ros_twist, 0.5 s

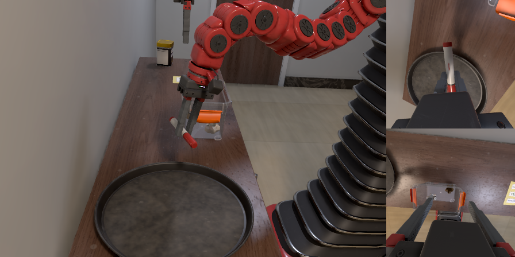R 658 37 291, 0 0 -100, 0 -100 0, 80. L 661 366 131, 23 6 -97, -88 -40 -23, 16. Camera 688 1102 533, -6 -88 -47, -100 4 6

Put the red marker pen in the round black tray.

right_twist: {linear: {x: 0.000, y: -0.001, z: 0.000}, angular: {x: 0.00, y: 0.00, z: 0.00}}
right_gripper: {position: 0.080}
left_twist: {linear: {x: -0.043, y: 0.183, z: -0.112}, angular: {x: -0.03, y: 0.12, z: 0.19}}
left_gripper: {position: 0.000}
